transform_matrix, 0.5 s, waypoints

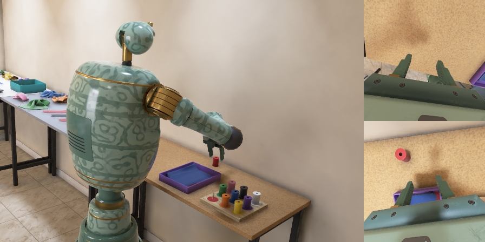R 546 -113 81, 33 4 -94, 13 -99 0, 55. L 395 332 156, 1 -1 -100, 10 -100 1, 60. Base. Camera -836 -1204 754, 69 67 -28, 71 -70 8
right matrix: 0.936 0.134 0.326 0.546 0.128 -0.991 0.040 -0.113 0.329 0.005 -0.944 0.081; gripper: 0.055
left matrix: 0.995 0.095 0.006 0.395 0.095 -0.995 -0.009 0.332 0.005 0.009 -1.000 0.156; gripper: 0.060
base: 0.000 0.000 0.000

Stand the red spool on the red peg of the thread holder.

right matrix: 0.929 0.174 0.328 0.611 0.164 -0.985 0.059 -0.052 0.333 -0.001 -0.943 0.066
left matrix: 0.995 0.095 0.005 0.395 0.095 -0.995 -0.010 0.332 0.004 0.011 -1.000 0.156
